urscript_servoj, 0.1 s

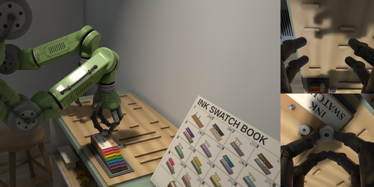R joints -11 -31 57 92 120 151 -1, 398 -125 815, 6 5 -100, -65 76 0, 18, tips 18 -17 147, 18 17 146, -18 5 142, -18 -7 143. L joints -23 -36 83 67 119 149 -38, 396 64 843, 0 0 -100, 100 0 0, 69, tips 18 42 147, 18 -42 147, -18 -42 147, -18 42 147. Torso joints 647. Base. Camera -11 -1059 1368, 46 80 -38, 88 -48 5
servoj([-0.1955, -0.5422, 1.0004, 1.6030, 2.0966, 2.6279, -0.0108]) # right
rq_move(219) # right
set_thumb([0.018, -0.017, 0.147]) # right
set_index([0.018, 0.017, 0.146]) # right
set_middle([-0.018, 0.005, 0.142]) # right
set_ring([-0.018, -0.007, 0.143]) # right
servoj([-0.4021, -0.6349, 1.4442, 1.1663, 2.0752, 2.6010, -0.6621]) # left
rq_move(116) # left
set_thumb([0.018, 0.042, 0.147]) # left
set_index([0.018, -0.042, 0.147]) # left
set_middle([-0.018, -0.042, 0.147]) # left
set_ring([-0.018, 0.042, 0.147]) # left
set_torso([0.647])
set_base([0.000, 0.000, 0.0000])

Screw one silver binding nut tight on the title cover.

servoj([-0.1943, -0.5133, 0.9483, 1.6356, 2.0443, 2.6454, 0.4718]) # right
rq_move(248) # right
set_thumb([0.019, -0.002, 0.141]) # right
set_index([0.018, -0.002, 0.138]) # right
set_middle([-0.018, -0.002, 0.138]) # right
set_ring([-0.018, 0.001, 0.139]) # right
servoj([-0.4026, -0.6347, 1.4413, 1.1682, 2.0766, 2.5995, -0.6601]) # left
rq_move(115) # left
set_thumb([0.018, 0.043, 0.147]) # left
set_middle([-0.018, -0.043, 0.147]) # left
set_base([0.000, 0.000, -0.0001])
